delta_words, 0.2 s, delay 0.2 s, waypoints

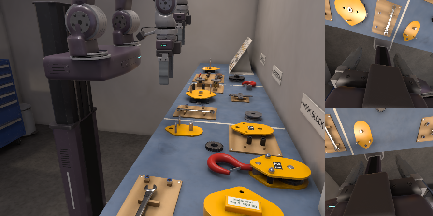R 12 171 774, 0 100 0, -18 0 -98, 94. L 76 88 1079, 0 100 0, -18 0 -98, 94. Base. Camera 1301, -1 34 94, 100 2 0

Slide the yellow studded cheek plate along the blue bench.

R left 3 up 1 near 2 L left 3 up 1 near 2 B507508489
